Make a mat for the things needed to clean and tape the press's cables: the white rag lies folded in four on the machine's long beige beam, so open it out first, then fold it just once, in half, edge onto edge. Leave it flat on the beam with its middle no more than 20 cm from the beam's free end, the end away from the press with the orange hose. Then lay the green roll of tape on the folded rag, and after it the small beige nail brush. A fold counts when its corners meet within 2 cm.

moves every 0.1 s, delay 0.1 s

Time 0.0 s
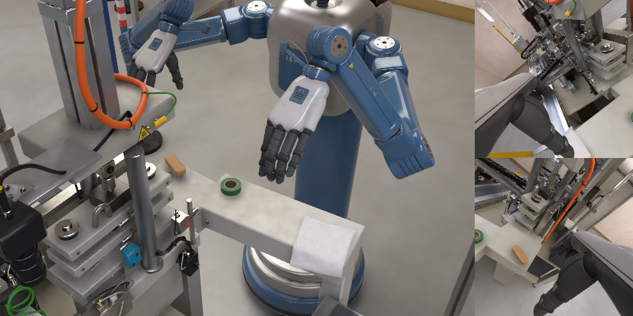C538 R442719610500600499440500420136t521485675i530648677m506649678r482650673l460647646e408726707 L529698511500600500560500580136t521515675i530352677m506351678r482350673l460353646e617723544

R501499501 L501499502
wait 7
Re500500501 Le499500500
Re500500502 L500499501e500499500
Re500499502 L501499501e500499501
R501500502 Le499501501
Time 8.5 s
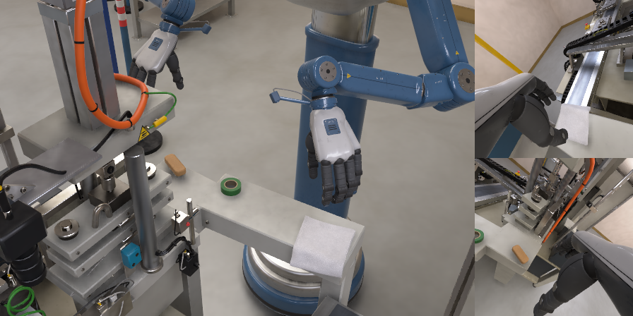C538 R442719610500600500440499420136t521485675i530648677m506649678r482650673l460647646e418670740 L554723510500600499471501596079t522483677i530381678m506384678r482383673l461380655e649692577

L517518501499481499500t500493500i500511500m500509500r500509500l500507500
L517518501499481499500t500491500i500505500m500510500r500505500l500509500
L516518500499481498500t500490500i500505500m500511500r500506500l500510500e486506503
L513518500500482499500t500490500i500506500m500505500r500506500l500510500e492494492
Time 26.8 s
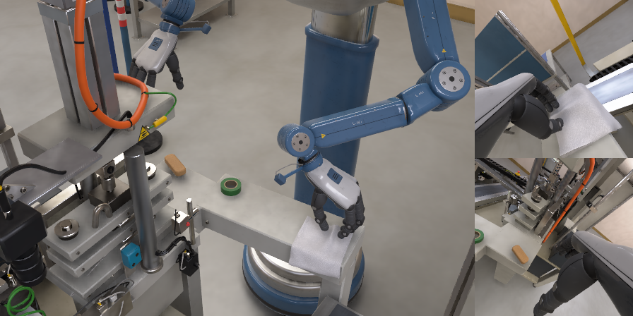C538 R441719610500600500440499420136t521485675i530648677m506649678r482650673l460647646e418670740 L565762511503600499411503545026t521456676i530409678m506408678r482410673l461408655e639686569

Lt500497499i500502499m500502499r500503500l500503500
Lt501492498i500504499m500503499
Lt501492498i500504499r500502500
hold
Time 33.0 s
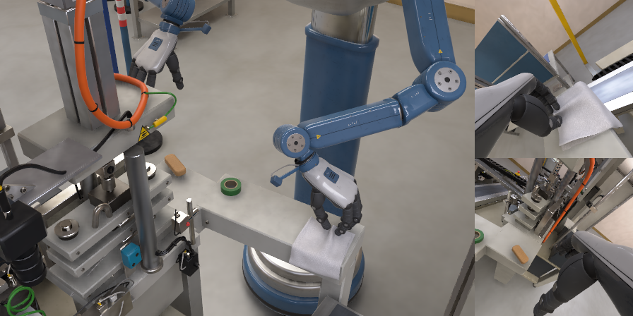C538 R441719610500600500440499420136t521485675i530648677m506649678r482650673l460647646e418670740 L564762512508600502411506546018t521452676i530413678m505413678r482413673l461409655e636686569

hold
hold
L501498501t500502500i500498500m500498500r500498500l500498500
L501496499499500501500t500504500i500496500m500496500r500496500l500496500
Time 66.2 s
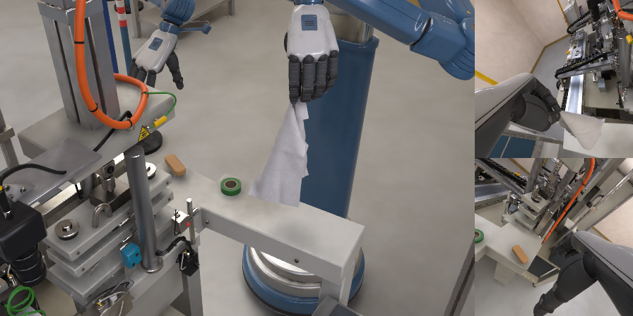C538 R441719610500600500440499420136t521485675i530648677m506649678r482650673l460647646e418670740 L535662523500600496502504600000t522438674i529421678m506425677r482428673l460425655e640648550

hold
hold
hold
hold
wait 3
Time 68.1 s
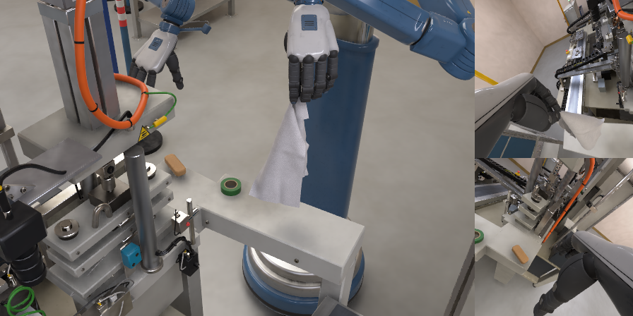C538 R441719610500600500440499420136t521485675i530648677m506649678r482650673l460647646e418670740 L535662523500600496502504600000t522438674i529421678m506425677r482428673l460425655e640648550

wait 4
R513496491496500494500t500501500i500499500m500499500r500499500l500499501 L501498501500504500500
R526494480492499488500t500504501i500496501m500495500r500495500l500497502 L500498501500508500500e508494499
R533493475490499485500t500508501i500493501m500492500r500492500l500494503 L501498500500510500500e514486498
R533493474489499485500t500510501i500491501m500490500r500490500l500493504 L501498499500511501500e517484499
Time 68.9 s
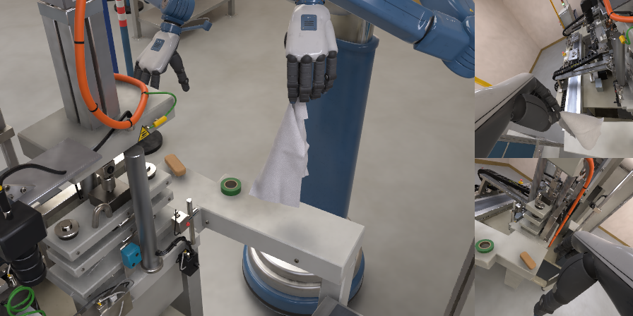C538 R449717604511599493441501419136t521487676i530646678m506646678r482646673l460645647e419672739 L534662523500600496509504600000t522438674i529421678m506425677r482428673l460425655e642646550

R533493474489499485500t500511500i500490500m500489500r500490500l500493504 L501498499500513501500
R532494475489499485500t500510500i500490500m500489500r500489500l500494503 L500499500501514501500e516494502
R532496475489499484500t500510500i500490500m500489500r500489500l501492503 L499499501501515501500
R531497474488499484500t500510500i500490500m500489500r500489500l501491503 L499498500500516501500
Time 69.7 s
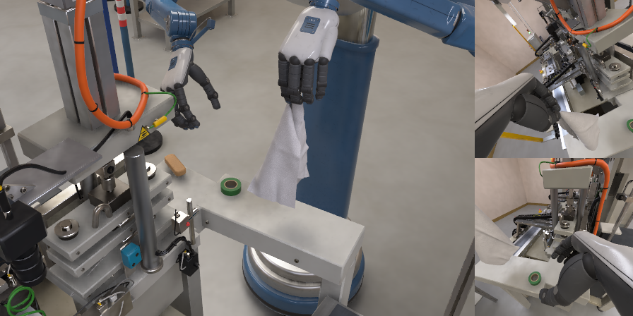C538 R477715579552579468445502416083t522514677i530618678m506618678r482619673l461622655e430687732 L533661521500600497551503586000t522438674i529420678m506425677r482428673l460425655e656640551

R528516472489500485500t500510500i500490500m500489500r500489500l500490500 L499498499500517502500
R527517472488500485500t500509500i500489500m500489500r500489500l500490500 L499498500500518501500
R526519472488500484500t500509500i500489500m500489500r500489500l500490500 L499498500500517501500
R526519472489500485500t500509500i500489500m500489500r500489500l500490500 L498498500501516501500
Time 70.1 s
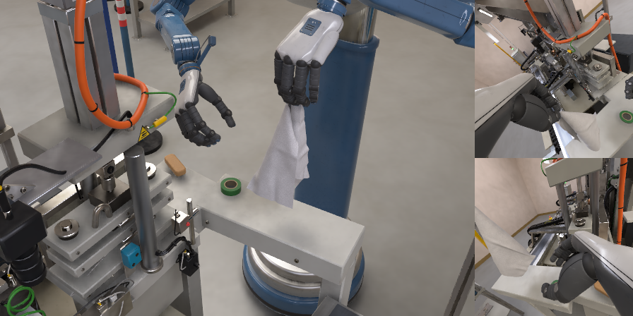C538 R490721566568560459448501415057t522526677i530605678m506604678r482605673l461609655e439697727 L533661520499600497571503570000t522438674i529420678m506425677r482428673l460425655e661639553

R526518472491501487500t500509500i500489500m500489500r500489500l500489500 L498498501501516501500
R525516474493501491500t500510500i500494500m500495500r500495500l500490500 L498498500500515501500
R517510484496501495500t500510500i500494500m500495500r500495500l500495500 L499498501500513501500
R506503495t500503499i500496499m500498499l500497500 L499498501500512501500
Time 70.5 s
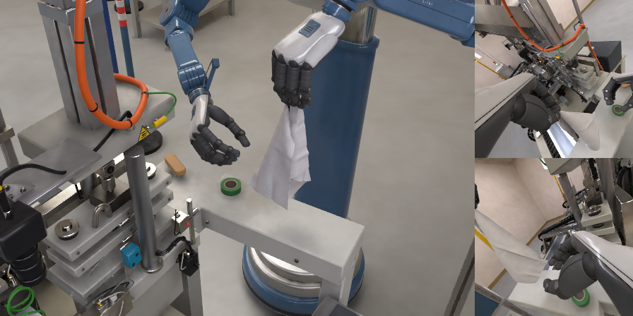C538 R501728553578543454449500414034t522538677i530593678m506593678r482594673l461596655e448703719 L532661519498600498585503552000t522438674i529420678m506425677r482428673l460425655e663639553

Rt501511497i500490498m500494499 L499498502500511501500
Rt500501500i500499500m500499500 L498497503500509501500e498499499
Rt500505500i500498500 L499498503500505500500
Rt500511498i500496499m500498499
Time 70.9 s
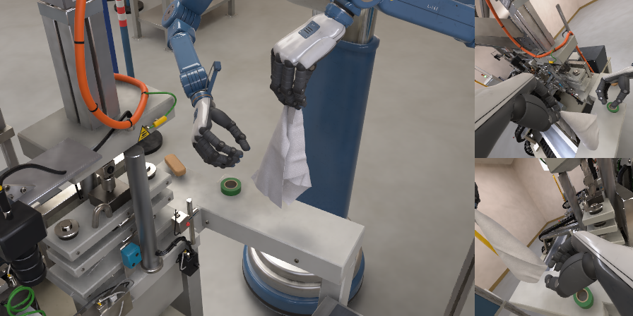C538 R501728553577542453448500415022t522545676i530587678m506589677r482591673l461594655e449705718 L532661519497600498592504539000t522438674i529420678m506425677r482428673l460425655e664639554

Rt499498500i500503500m500501500
Rt499495501m500501500
hold
hold
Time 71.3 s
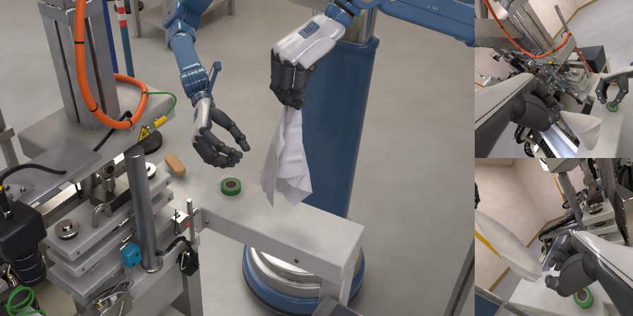C538 R501728553577542453448500415024t521545676i530590678m506590677r482591673l461594655e450705718 L532661519497600498592503539000t522438674i529420678m506425677r482428673l460425655e664638554

R500498503
R500497504 L499498504
R500497504
hold
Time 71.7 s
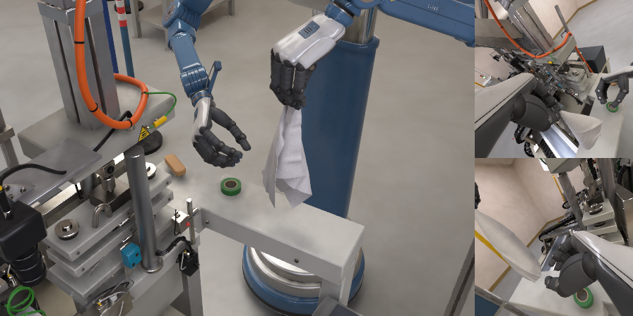C538 R501728553577542453448500415026t521543676i530590678m506591677r482591673l461594655e450705718 L532661519497600498592504539000t522438674i529420678m506425677r482428673l460425655e664638554

hold
hold
hold
hold
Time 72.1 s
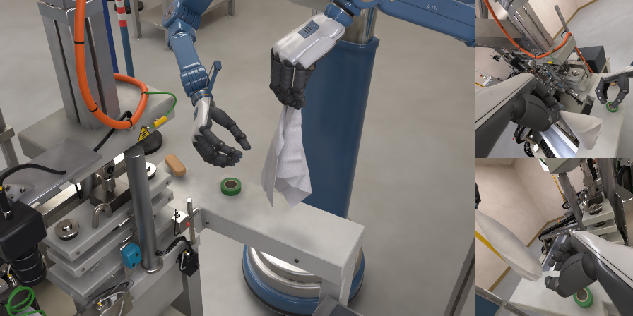C538 R501728553577542453448500415026t521543676i530590678m506591677r482591673l461594655e450705718 L532661519497600498592504539000t522438674i529420678m506425677r482428673l460425655e664638554

hold
hold
hold
hold
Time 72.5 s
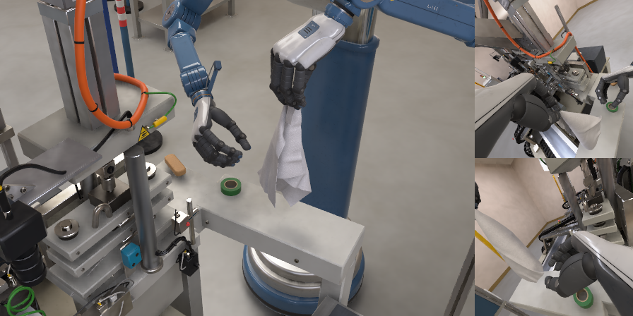C538 R501728553577542453448500415026t521543676i530590678m506591677r482591673l461594655e450705718 L532661519497600498592504539000t522438674i529420678m506425677r482428673l460425655e664638554

hold
hold
hold
hold
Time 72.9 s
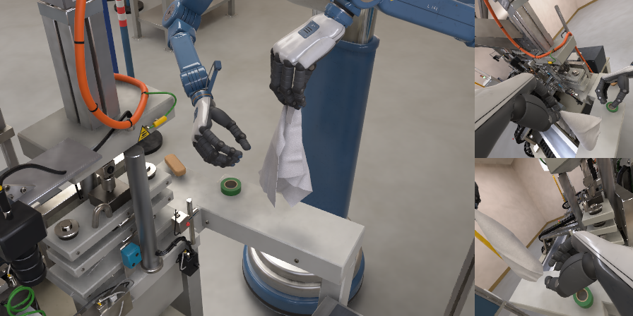C538 R501728553577542453448500415026t521543676i530590678m506591677r482591673l461594655e450705718 L532661519497600498592504539000t522438674i529420678m506425677r482428673l460425655e664638554

hold
hold
hold
hold
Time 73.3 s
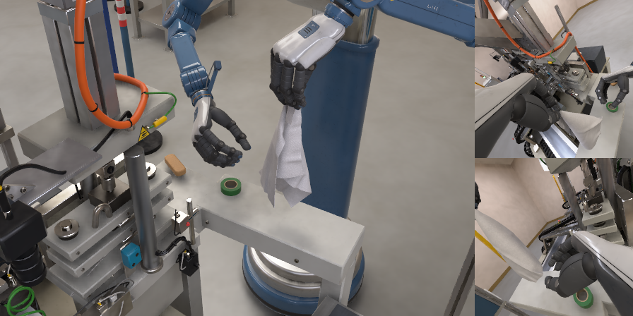C538 R501728553577542453448500415026t521543676i530590678m506591677r482591673l461594655e450705718 L532661519497600498592504539000t522438674i529420678m506425677r482428673l460425655e664638554

hold
hold
hold
hold
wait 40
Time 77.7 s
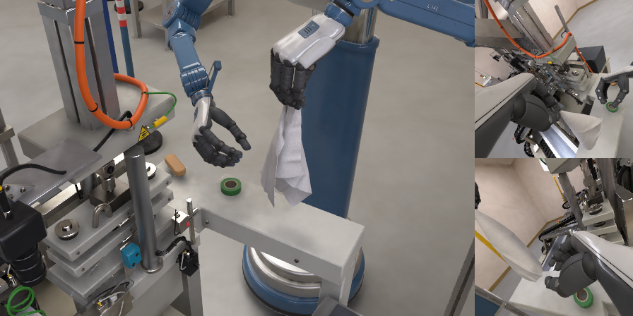C538 R501728553577542453448500415026t521543676i530590678m506591677r482591673l461594655e450705718 L532661519497600498592504539000t522438674i529420678m506425677r482428673l460425655e664638554

hold
hold
hold
hold
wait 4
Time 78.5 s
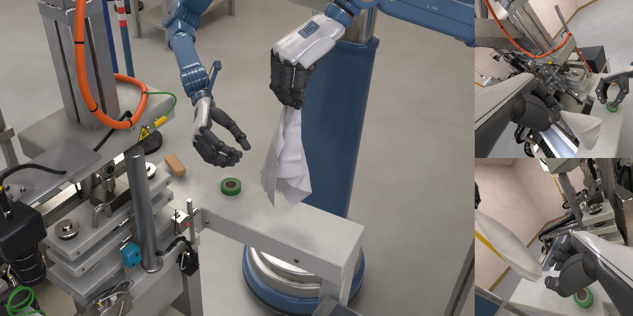C538 R501728553577542453448500415026t521543676i530590678m506591677r482591673l461594655e450705718 L532661519497600498592504539000t522438674i529420678m506425677r482428673l460425655e664638554

hold
hold
hold
hold
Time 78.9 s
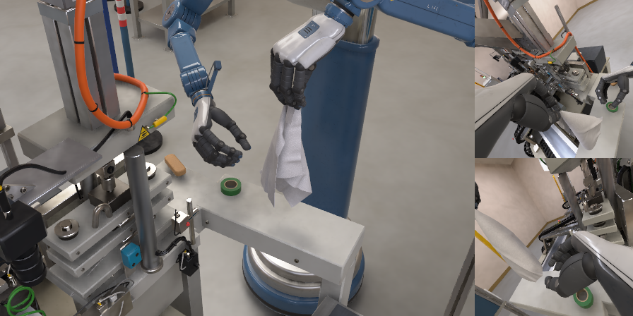C538 R501728553577542453448500415026t521543676i530590678m506591677r482591673l461594655e450705718 L532661519497600498592504539000t522438674i529420678m506425677r482428673l460425655e664638554

hold
hold
hold
hold
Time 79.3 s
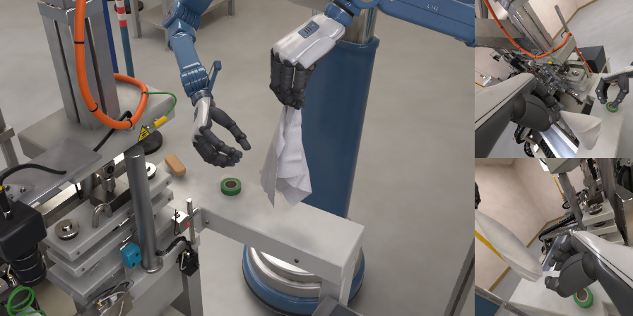C538 R501728553577542453448500415026t521543676i530590678m506591677r482591673l461594655e450705718 L532661519497600498592504539000t522438674i529420678m506425677r482428673l460425655e664638554

hold
hold
hold
hold
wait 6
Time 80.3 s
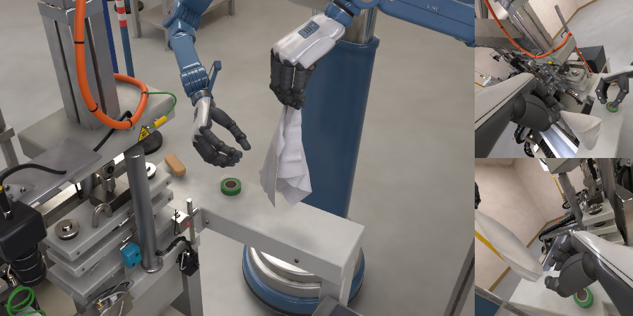C538 R501728553577542453448500415026t521543676i530590678m506591677r482591673l461594655e450705718 L532661519497600498592504539000t522438674i529420678m506425677r482428673l460425655e664638554

hold
hold
hold
hold
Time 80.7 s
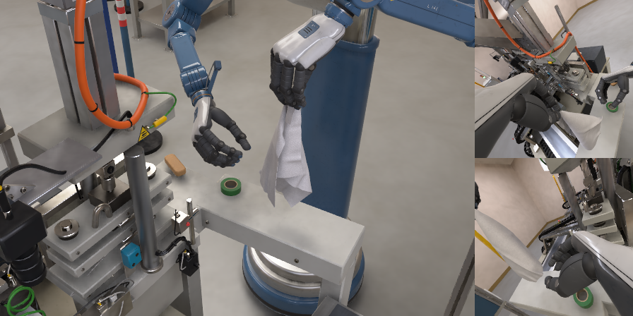C538 R501728553577542453448500415026t521543676i530590678m506591677r482591673l461594655e450705718 L532661519497600498592504539000t522438674i529420678m506425677r482428673l460425655e664638554

hold
hold
hold
hold
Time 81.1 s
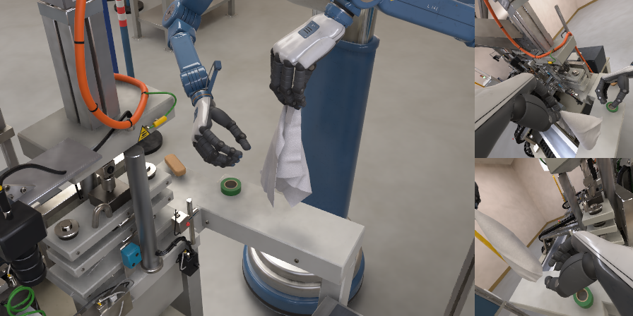C538 R501728553577542453448500415026t521543676i530590678m506591677r482591673l461594655e450705718 L532661519497600498592504539000t522438674i529420678m506425677r482428673l460425655e664638554

hold
hold
hold
hold
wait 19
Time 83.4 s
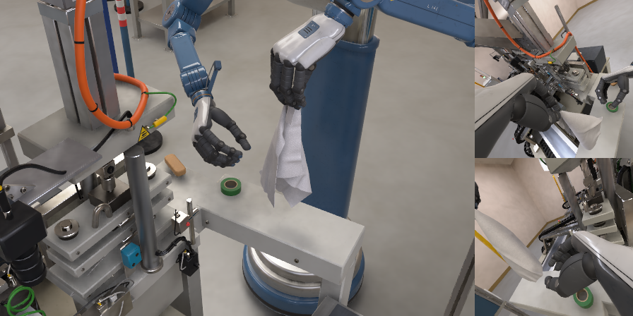C538 R501728553577542453448500415026t521543676i530590678m506591677r482591673l461594655e450705718 L532661519497600498592504539000t522438674i529420678m506425677r482428673l460425655e664638554

hold
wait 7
L499498503500504500500
L498498503500509500500
L497498504500512500500
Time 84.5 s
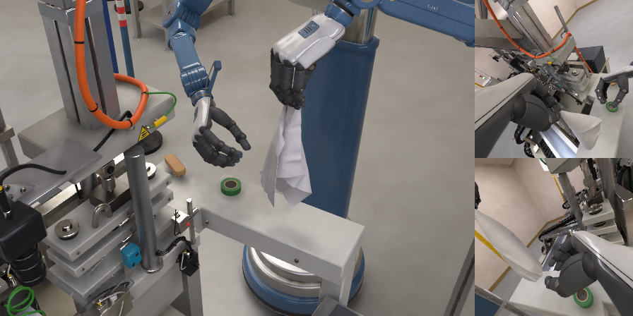C538 R501728553577542453448500415026t521543676i530590678m506591677r482591673l461594655e450705718 L532661519497600499593503537000t522438674i529420678m506425677r482428673l460425655e664638554

L497497504500512500500
L496497506500512500500
L496497506500513500500
L495497507501514500500
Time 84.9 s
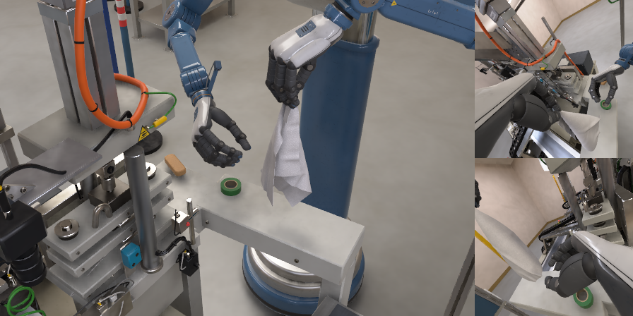C538 R501728553577542453448500415026t521543676i530590678m506591677r482591673l461594655e450705718 L530660520497600499598503520000t522438674i529420678m506425677r482428673l460425655e662639553

L494496507501515500500
L493496508500516500500
L493496508500516500500
L493496508500516500500
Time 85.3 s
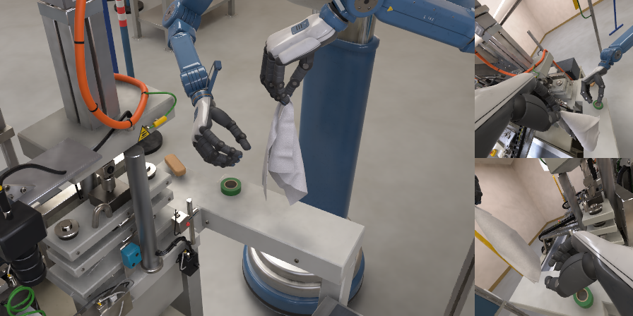C538 R501728553577542453448500415026t521543676i530590678m506591677r482591673l461594655e450705718 L528659523497600500600503498000t522438674i529420678m506425677r482428673l460425655e657640552

L494496508501517500500
L494496508501518500500
L494496507500518500500
L493496507500518499500
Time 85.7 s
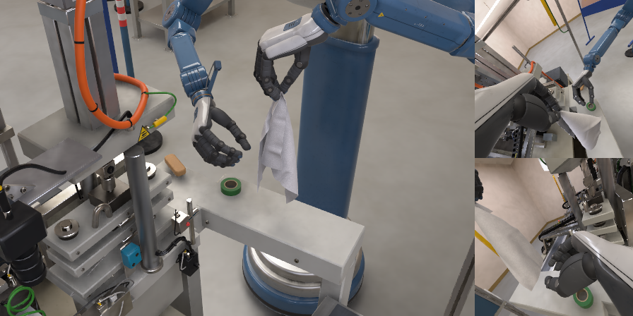C538 R501728553577542453448500415026t521543676i530590678m506591677r482591673l461594655e450705718 L525658525496600501596504473000t522438674i529420678m506425677r482428673l460425655e650641550

L494496507500518499500
L495497507500518499500
L496497506500518500500e473497495
L496497505500519499500e472494495
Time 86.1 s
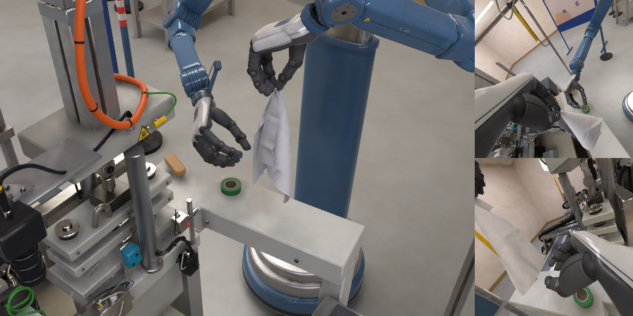C538 R501728553577542453448500415026t521543676i530590678m506591677r482591673l461594655e450705718 L523658527497600502586504449000t522438674i529420678m506425677r482428673l460425655e641641548

L497497504500519499500
L498498504500519499500
L499499503500518499500
L499498503500518499500
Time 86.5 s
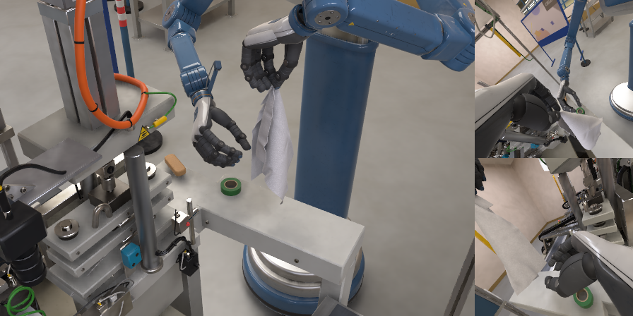C538 R501728553577542453448500415026t521543676i530590678m506591677r482591673l461594655e450705718 L522657528497600502568504427000t522438674i529420678m506425677r482428673l460425655e632639547

L500498502500518499500
L500499502500518499500e474487497
L500499502500518499500e477480496
L500498502500518499500e478477496
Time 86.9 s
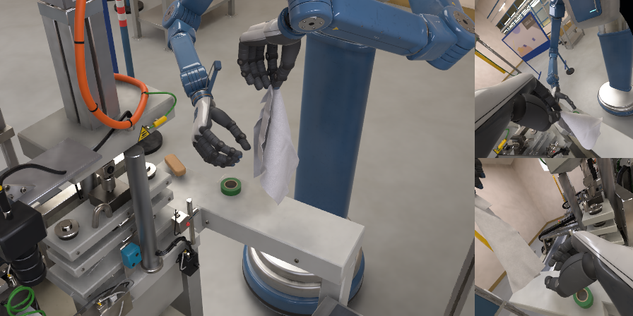C538 R501728553577542453448500415026t521543676i530590678m506591677r482591673l461594655e450705718 L522657528497600503546504411000t522438674i529420678m506425677r482428673l460425655e623637546

L500498502500517499500e478478497
L499498502499516499500e479479498
L499498503499516499500e480479499
L500499503500516499500e478480499
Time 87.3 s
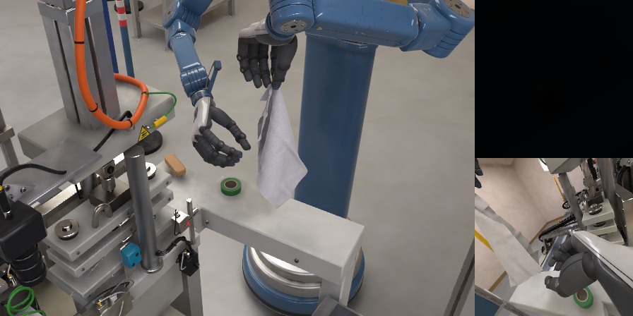C538 R501728553577542453448500415026t521543676i530590678m506591677r482591673l461594655e450705718 L522657528498600504522504403000t522438674i529420678m506425677r482428673l460425655e618628544

L500498502500515500500e481481500
L500498502500514500500e481480500
L500498502499514499500e483475501
L500498502499513499500e482473500
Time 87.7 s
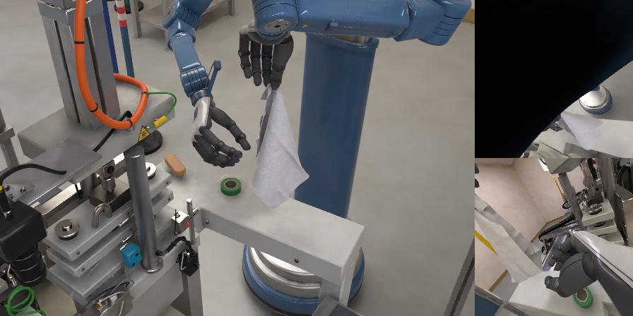C538 R501728553577542453448500415026t521543676i530590678m506591677r482591673l461594655e450705718 L522657528499600504499504400000t523438674i529420678m506425677r482428673l460425655e613620544

L500498502500512500500e483473502
L500498502500511500500e483474502
L501498502499510500500e483478502
Re496496495
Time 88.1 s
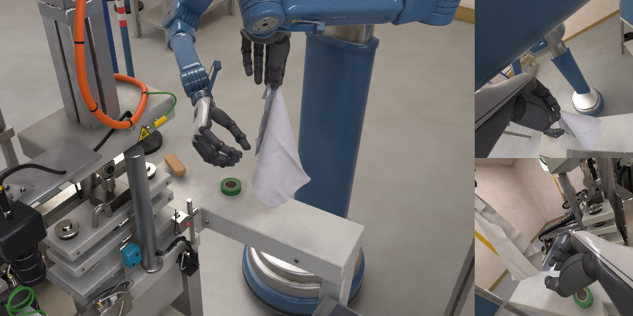C538 R501728553577542453448500415026t521543676i530590678m506591677r482591673l461594655e450705718 L522657528500600504481504402000t523437674i529420678m506425677r482428673l460425655e610609544

L501499502500502499500
L500498502
hold
hold
